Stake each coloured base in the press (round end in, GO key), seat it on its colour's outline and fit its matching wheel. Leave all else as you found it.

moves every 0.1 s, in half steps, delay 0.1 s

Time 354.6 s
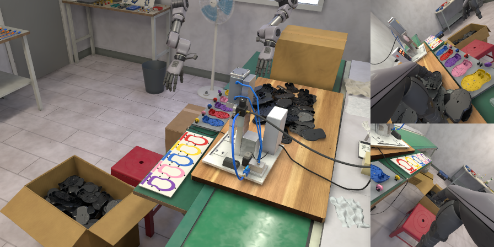C533 R500713677500600500456500410096t515488623i526605624m505606625r484606622l460602603e501624771 L621699704500600500544500590096t515512623i526395624m505394625r484394622l460398603e671623792

hold
Lm500502500
Lm500519499r501511501l500502501
Lm500544485r504542494l505524507
Lm500556462r505563467l511553495
Li500501500m500543456r504552447l512561468
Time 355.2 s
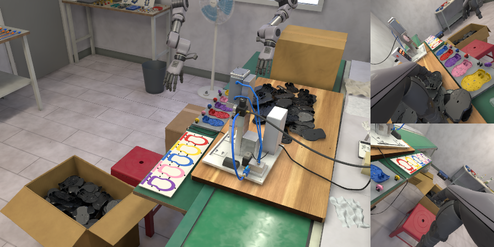C533 R500713677500600500456500410096t515488623i526605624m505606625r484606622l460602603e501624771 L621699704500600500544500590081t515512623i526395624m505437611r487435615l466423610e671623792

Lm500520467r501525456l508541453
Lm500505486r500505477l502512464
Li500499500m500501493r500501493l499499484
Li500501500m500500495r500500495l500499494
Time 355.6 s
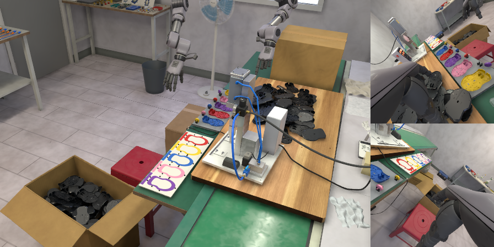C533 R500713677500600500456500410096t515488623i526605624m505606625r484606622l460602603e501624771 L621699704500600500544500590071t515512623i526395624m505457578r489461570l473462563e671623792

L490492499499502501500t500497501i499508501l500500496
L477480498496504504500t500493501i499512501
L467472497496506507500t500490501i499512500
L464470498496506507500t500489500i499511500
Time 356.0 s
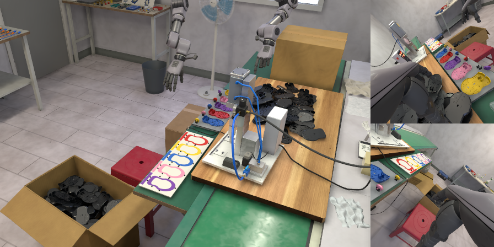C533 R500713677500600500456500410096t515488623i526605624m505606625r484606622l460602603e501624771 L617696704497600498546503589059t515506624i525407626m505457574r489460567l473462560e671623792

L472478499495504506500t500489500i499511500
L489492501t500489500i499511500
L499498501t500489500i499511500
Lt500489500i499511500
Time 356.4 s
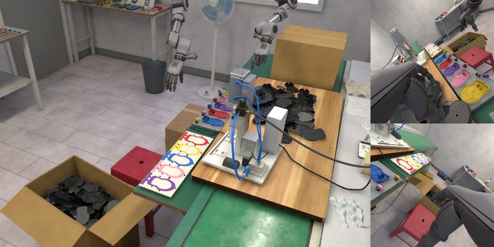C533 R500713677500600500456500410096t515488623i526605624m505606625r484606622l460602603e501624771 L614693703495600496548506588039t515492624i523420625m505457574r489460567l473462560e671623792

Lt500489500i499510500
Lt500490500i500505500
R493502502 Lt500492500i500504500
R476506506501502501500 Lt500500499i500504500r500500499
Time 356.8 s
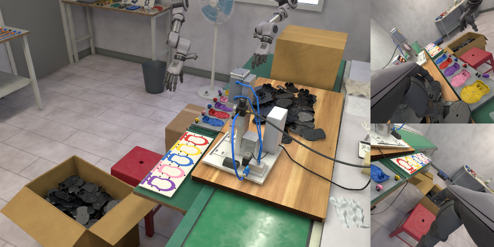C533 R499713677500600500456500410096t515488623i526605624m505606625r484606622l460602603e501624771 L614693703494600496548506588023t515480624i523429625m505457574r489460567l473462560e671623792

R454510512502504504500 Lt501487497i499518495m500500498r500500497l500500498
R426514520503508508500 Lt499500500i500500501m500500501r500500499l500501500
R414518527505510510500 Lt500500501i500497501m500500501l500500501
R408518528505508510500 Lt500503501i501490502m500500501r500500502l500500501
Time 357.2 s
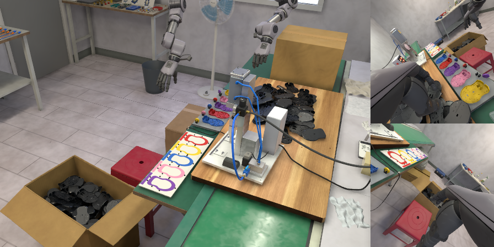C533 R485716681495600503452500412096t515488623i526605624m505606625r484606622l460602603e496626773 L614693703494600496548506588016t515477624i522434625m505457574r489460565l473463559e671623792

R418516526505506507500 Lt500500501r500500501
R436510520503506505500
R462504512502504504500
R488502505
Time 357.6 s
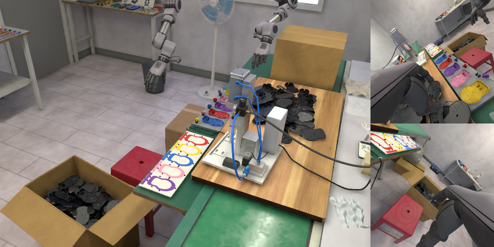C533 R471718686491599505448500414096t515488623i526605624m505606625r484606622l460602603e490626774 L614693703494600496548506588018t515477625i523430625m505457574r489460566l473463560e671623792

hold
hold
R500500500
R500500500 B501497500
B503486500
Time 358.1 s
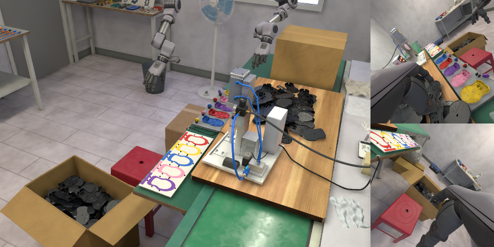C533 R471718686491599505448500414096t515488623i526605624m505606625r484606622l460602603e489626775 L614692703495600496548506588018t515477625i523430625m505457574r489460566l473463560e670623792

B505470500
B507456499
B509449499
B509450499
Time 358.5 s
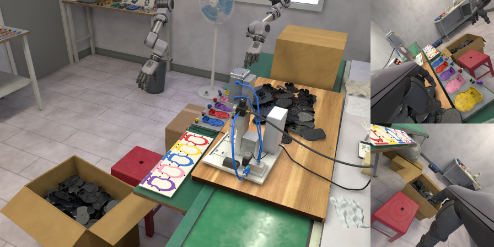C533 R454718691491599505448500415096t515488623i526605624m505606625r484606622l460602603e473626779 L597693708494600496548506588018t515477625i523430625m505457574r489460566l473463560e655623797

B507459500
B504474500
hold
hold
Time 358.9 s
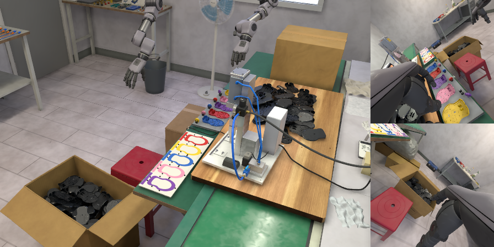C533 R442718695491599505448500415096t515488623i526605624m505606625r484606622l460602603e461626783 L584693712494600496548506588018t515477625i523430625m505457574r489460566l473463560e642623800

hold
hold
hold
hold
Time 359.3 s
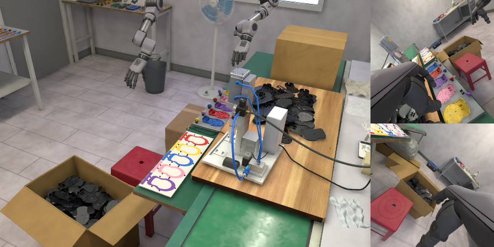C533 R443718694491599505448500415096t515488623i526605624m505606625r484606622l460602603e462626783 L586693711494600496548506588018t515477625i523430625m505457574r489460566l473463560e643623800

hold
R500502500e500502500 L500502500
R500512500e500512500 L500512500e500512500
R500530500e499528499 L500530500e500530500
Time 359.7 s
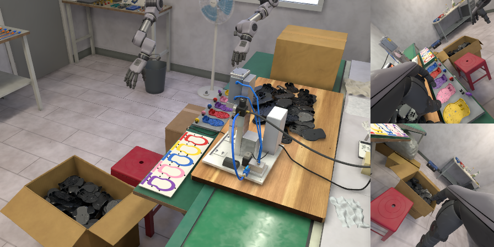C533 R443719694491599505448500415096t515488623i526605624m505606625r484606622l460602603e462627783 L586694711495600496548506588018t515477625i523430625m505457574r489460566l473463560e643624800

R500544500e494524486 L500544500e496544502
R500552500e489514477 L500552500e493552505
R500550497e492524485 L500552500e493552505
R500546497e498540496 L500544500e500544500
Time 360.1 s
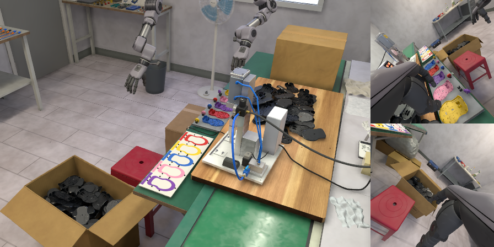C533 R443730694491599505448499415096t515488623i526605624m505606625r484606622l460602603e460632780 L585704711494600496548507588018t515477625i523430625m505457574r489460566l473463560e642634801

R500536500e511576526 L501532501e510532495
Re513556525 L500514500
hold
hold
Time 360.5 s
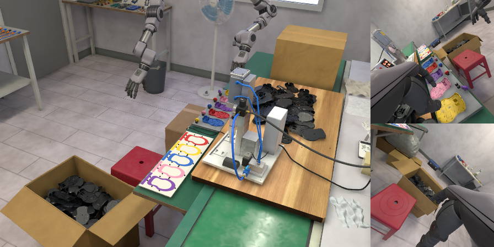C533 R443734694491599505448500415096t515488623i526605624m505606625r484606622l460602603e462642783 L586708711495600496548506588018t515477625i523430625m505457574r489460566l473463560e643639800

hold
hold
L500504500499498499500
L497508500497496495500
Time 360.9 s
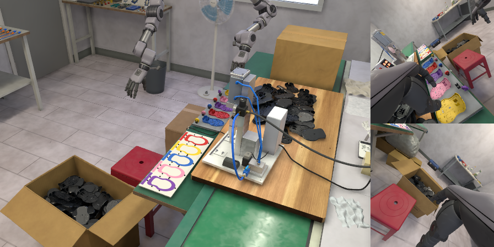C533 R443734694491599505448500415096t515488623i526605624m505606625r484606622l460602603e462642783 L586708711495600495547507588018t515477625i523430625m505457574r489460566l473463560e642639801

L490520502495492488500
L486532504490486481500
L480544504487482475500
L480548504487480472500
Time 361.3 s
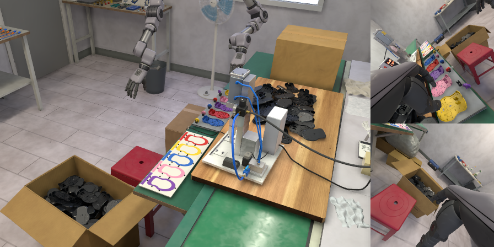C533 R443734694491599505448500415096t515488623i526605624m505606625r484606622l460602603e462642783 L584715711508599489540506591018t515477625i523430625m505457574r489460566l473463560e625654811

L479546503487482472500
L482544502489484474500
L487536502492488482500
L493526502495492488500
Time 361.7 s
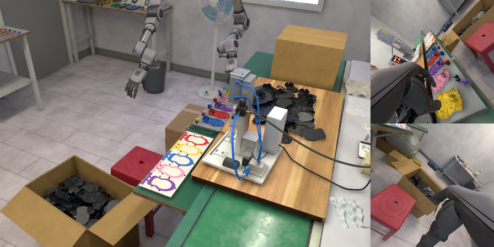C533 R442734694491599505448500415096t515488623i526605624m505606625r484606622l460602603e462642783 L580724712527595484530507595018t515477625i523430625m505457574r489460566l473463560e602663817

L499520499
L499514499
L501508501
L501504501
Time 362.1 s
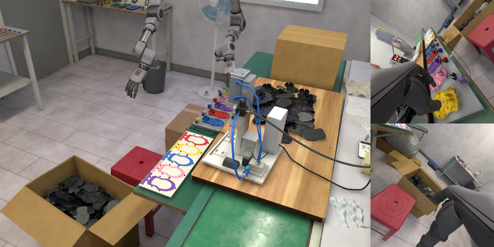C533 R443734694491599505448500415096t515488623i526605624m505606625r484606622l460602603e462642783 L580727712530594484529507596018t515477625i523430625m505457574r489460566l473463560e599664817

hold
hold
hold
L501528501t500495500i500502501
L503554503t500494499i500504500
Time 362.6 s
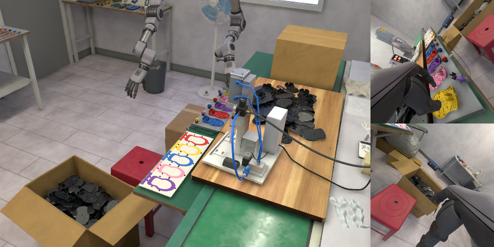C533 R443734694491599505448500415096t515488623i526605624m505606625r484606622l460602603e462642783 L580729712530594484529507596018t515476625i522430626m505457574r489460566l473463560e599665816

L500556503t500494500i500505500
L500540500499502501500t500495500i499506500
L500522500i500505500
Lt500496500i500505500
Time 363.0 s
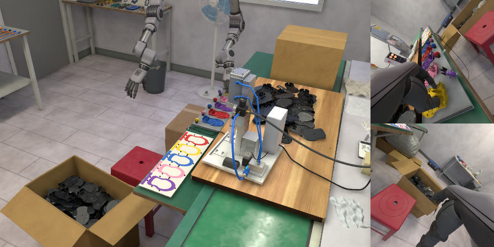C533 R443734694491599505448500415096t515488623i526605624m505606625r484606622l460602603e462642783 L581738712530594483529508595007t515469625i522437626m505457574r489460566l473463560e598665815

Lt500495500i499506500
Lt500495500i499505500
Lt501498499i500502499
Lt501494498i500506497m500500499r500500499l500500499
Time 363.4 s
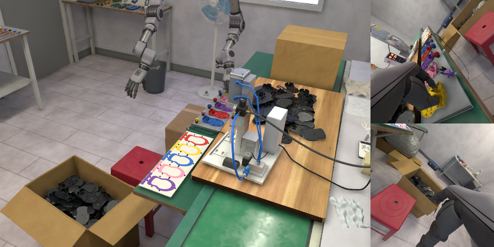C533 R443734694491599505448500415096t515488623i526605624m505606625r484606622l460602603e462642783 L581738712529594483529508595004t515467625i522440626m505457574r489460566l473463560e598665815

Lt501490497i499510496m500500497r500500497l500500497
Lt501492497i499508497
L500496500t501495499i500505499m500500497r500500497
L499490501m500500497r500500497l500500498
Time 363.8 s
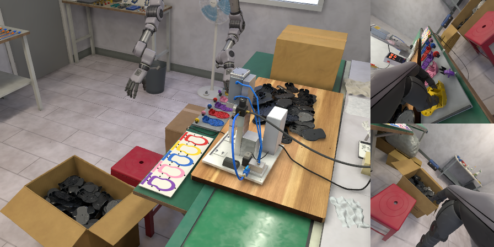C533 R443734694491599505448500415096t515488623i526605624m505606625r484606622l460602603e462642783 L581738712529594483529508595003t514467624i522441625m505457571r489460563l473463557e598665815

L490474505m500500497l500500498
L482456508m500500497r500499498l500499498
L469446504
L460446494499498499500
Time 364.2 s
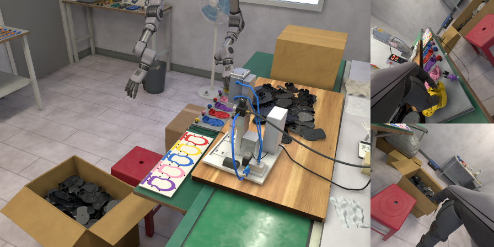C533 R443734694491599505448500415096t515488623i526605624m505606625r484606622l460602603e462642783 L577730713529594483529508595004t514467625i522440626m505456568r489459560l473462555e596665818

L453460463497498497500
L451476435
L458488422496500499500
L462492426496498499500
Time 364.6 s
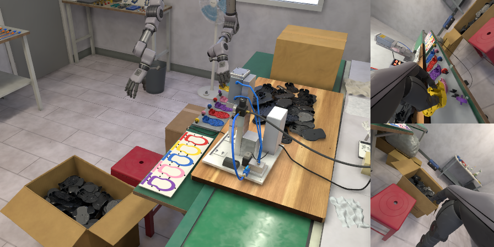C533 R443734694491599505448500415096t515488623i526605624m505606625r484606622l460602603e462642783 L567724702531593481529510595004t514467625i522440626m505457567r489459560l473462554e586669810

L476496449t502495498r500499499
L487498472499500499500l500499499
L497500492
L499500499t501495499
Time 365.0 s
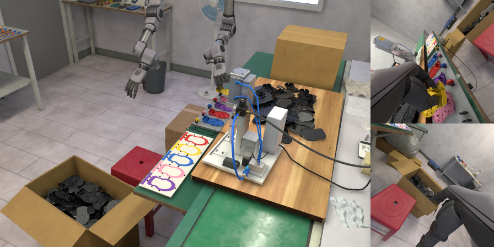C533 R443734694491599505448500415096t515488623i526605624m505606625r484606622l460602603e462642783 L564723694532593480528511595004t515467624i522440626m505457567r488458559l473461554e581670803

hold
hold
hold
B504500500
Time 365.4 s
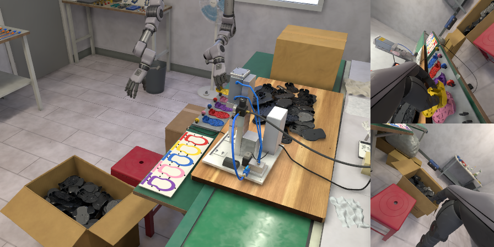C533 R443734694491599505448500415096t515488623i526605624m505606625r484606622l460602603e462642783 L564723694532593480528511595004t515467624i522440626m505457567r488458559l472461554e581670803

B512500500
B522500500
B531500500
B539500500
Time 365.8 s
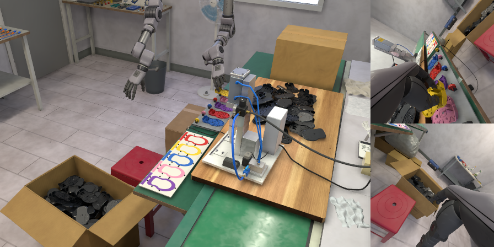C533 R439734687491599505448500415096t515488623i526605624m505606625r484606622l460602603e458642775 L560723687532593480528511595004t515467624i522440626m505457567r488458559l472461554e578670795

B546500500
B553500500
B558500500
B564500501
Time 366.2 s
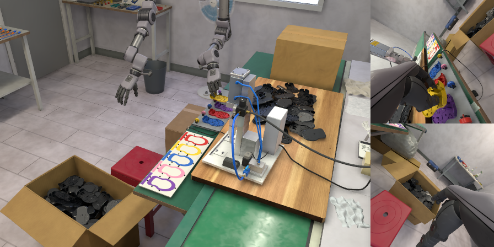C533 R430734667491599505448500415096t515488623i526605624m505606625r484606622l460602603e448642756 L551723668532593480528511595004t515467624i522440626m505457567r488458559l472461554e568670776

B567500501
B569500500
B569500500
B571500500
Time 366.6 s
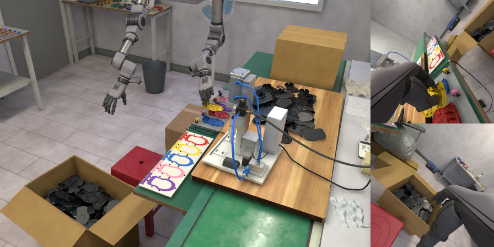C533 R417734641491599505448500414096t515488623i526605624m505606625r484606622l460602603e435642729 L538723641532593480528511595004t515467624i522440626m505457567r488458559l472461554e555670749

B571500500
B569499500
B564499501
L502502507500500500500 B561500501
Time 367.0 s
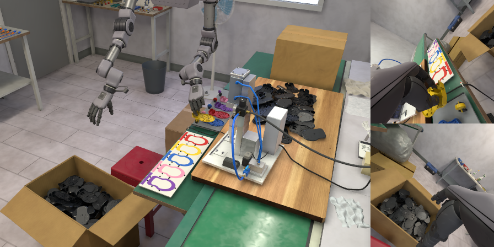C533 R404734614491599505448500414096t515488623i526605624m505606625r484606622l460602603e422642703 L525723615532593480528511595004t515467624i522440626m505457567r488458559l472461554e542670723

B556500500
B549500500
B542500500
B535500500
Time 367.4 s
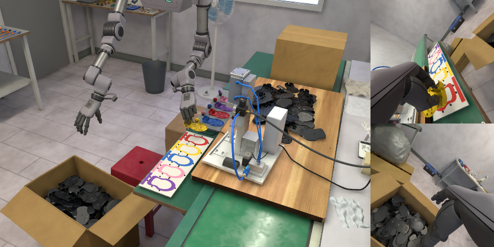C533 R394734595491599505448500414096t515488623i526605624m505606625r484606622l460602603e413642683 L515723595532593480528511595004t515467624i522440626m505457567r488458559l472461554e533670704

B526500500
B517500500
B508500500
L503502503
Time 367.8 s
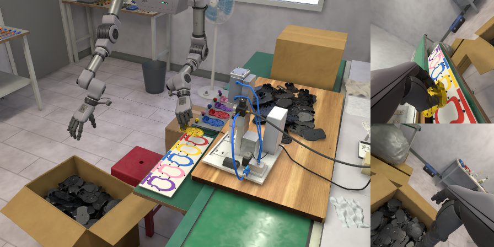C533 R391734587491599505448500414096t515488623i526605624m505606625r484606622l460602603e409642676 L511723587532593480528511595004t515467624i522440626m505457567r488458559l472461554e529670696

hold
hold
hold
hold
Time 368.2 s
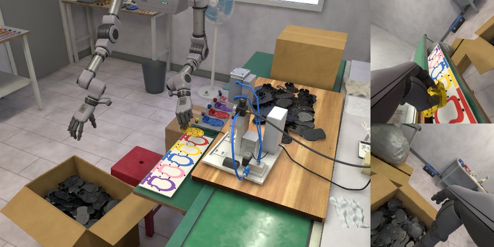C533 R391734587491599505448500414096t515488623i526605624m505606625r484606622l460602603e409642676 L512723588532593480528511595004t515467624i522440626m505457567r488458559l472461554e529670696

hold
L505500497
L515498489
L538496472500504500500
L562494458501506499500
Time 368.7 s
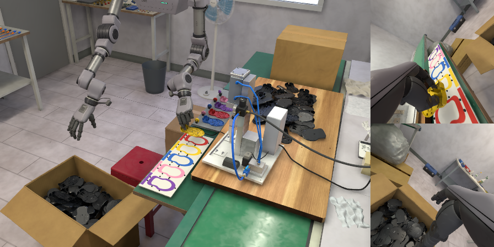C533 R391734587491599505448500414096t515488623i526605624m505606625r484606622l460602603e409642676 L514723586531593480528511595004t515467624i522440626m505457567r488458559l472461554e533670694

L577494448501506499500
L574494448500504500500
L555496460500504500500
L531500477
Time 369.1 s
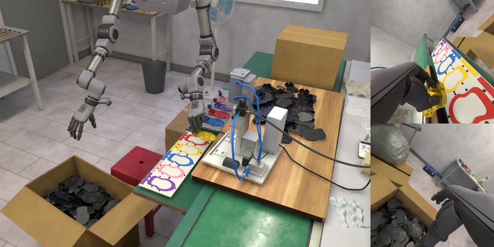C533 R391734587491599505448500414096t515488623i526605624m505606625r484606622l460602603e409642676 L529722576531593479532511594004t515467624i522440626m505457567r488458559l472461554e547667684

L512506492
L504506498
hold
L500502500
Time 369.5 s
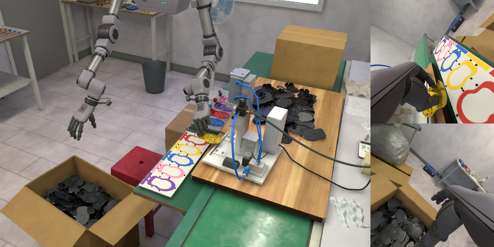C533 R391734587491599505448500414096t515488623i526605624m505606625r484606622l460602603e409642676 L532723574531593479533510594004t515467624i522440626m505457567r488458559l472461554e548666683

hold
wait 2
L504502498
L511502494
L527504484
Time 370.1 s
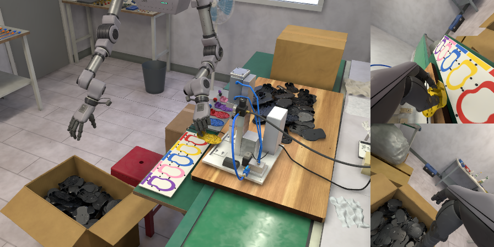C533 R391734587491599505448500414096t515488623i526605624m505606625r484606622l460602603e409642676 L533724574531593479533510594004t515467624i522440626m505457567r488458559l472461554e548666683

L543506476499500499500
L549508472
L547508475500500497500
L533506481
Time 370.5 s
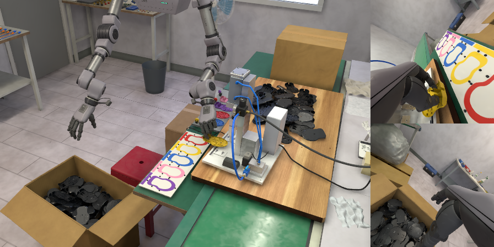C533 R391734587491599505448500414096t515488623i526605624m505606625r484606622l460602603e409642676 L541725569532592479533511594004t515467624i522440626m505457567r488458559l472461554e554664678

L519504490
L505502497
hold
L500500500
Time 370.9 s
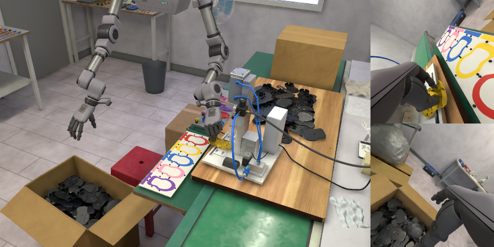C533 R391734587491599505448500414096t515488623i526605624m505606625r484606622l460602603e409642676 L545726567532592479533510594004t515467624i522440626m505457567r488458559l472461554e555663676

hold
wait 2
L505500497499498501500
L512502492
L518504489
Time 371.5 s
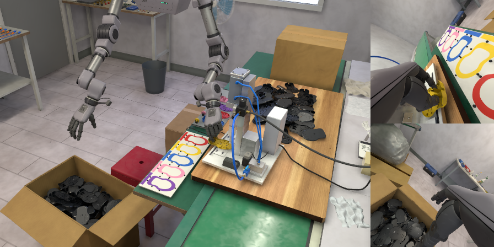C533 R391734587491599505448500414096t515488623i526605624m505606625r484606622l460602603e409642676 L546726566532592478532511594004t515467624i522440626m505457567r488458559l472461554e555663676

L518504486497500500500
L514504491
L510504495
hold
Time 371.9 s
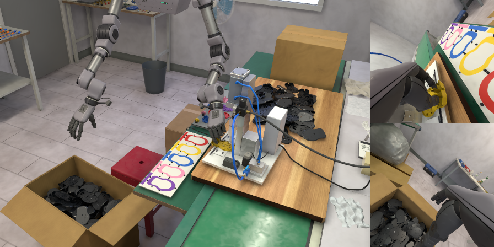C533 R391734587491599505448500414096t515488623i526605624m505606625r484606622l460602603e409642676 L549727564532592477532512594004t515467624i522440626m505457567r488458559l472461554e556662674

L501502499i500506498
Lt501494498i500507497m500499499
Lt501493498i499508497m500499498r500500499l500500499
Lt501494499i500507498m500500498
Lt501498500i500502500m500501500
Lt500501500i500499500m500501502r500500501l500500501
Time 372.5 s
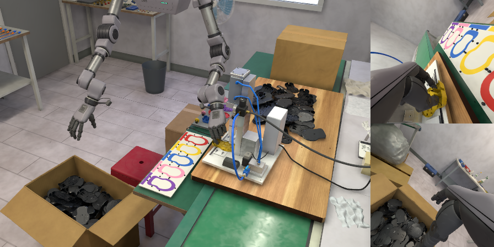C533 R391734587491599505448500414096t515488623i526605624m505606625r484606622l460602603e409642676 L549727564532592477532512594004t514467624i522440626m505457566r488458559l472461553e556662674

Li500499500r500500501l500500501
Lt500501500i500499500m500500501
Lt500502500i500499500
Lt500504500i500497500
Lt501508500i501494500m500500502r500501502l500501502
Lt501509501m500500504r500501504l500501504
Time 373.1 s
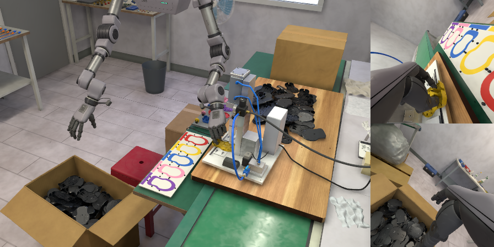C533 R391734587491599505448500414096t515488623i526605624m505606625r484606622l460602603e409642676 L550727564532592477532512594008t514470624i522436626m505457568r488458560l473461554e556662674

Lt502508501m500500505r500501505l500501504
Lt502507501i500499500m500500504r500501504l500501503
L500498503m500500503l500501502
L500490503r500500502
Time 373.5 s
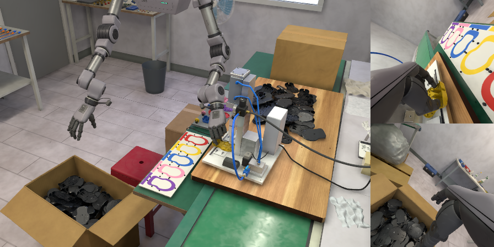C533 R391734587491599505448500414096t515488623i526605624m505606625r484606622l460602603e409642676 L550726564532592477532512594016t515476624i522433626m505457573r489460565l473462558e556662674

L496476507501500501500r500500501l500500501
L491462510503500503500t500497500
L480466522506500503500t499496500
L473474533507500504500t499496500
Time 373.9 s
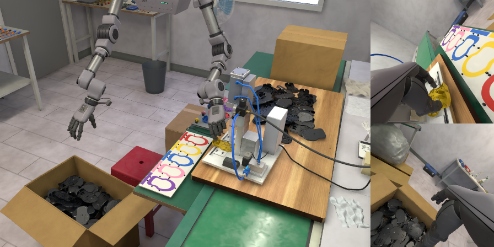C533 R391734587491599505448500414096t515488623i526605624m505606625r484606622l460602603e409642676 L548720567531593479532510594016t516476625i522433626m505457574r489460566l473462559e560661676

L476486530507500504500
L487492518
L495496506t500499500
hold
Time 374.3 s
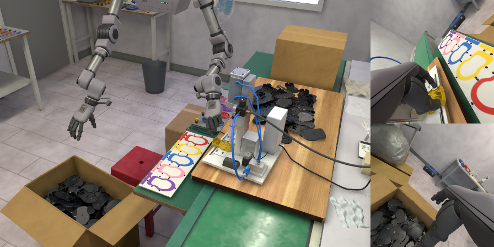C533 R391734587491599505448500414096t515488623i526605624m505606625r484606622l460602603e409642676 L544718571529594482532508595014t515474625i522433626m505457574r489460566l473462559e560661679

hold
hold
Lt515493500i501490501m500499506r500500501
Lt539476492i504461497m500490531r500501516l500501506
Lt550457476i506441485m500447551r499475548l499493528
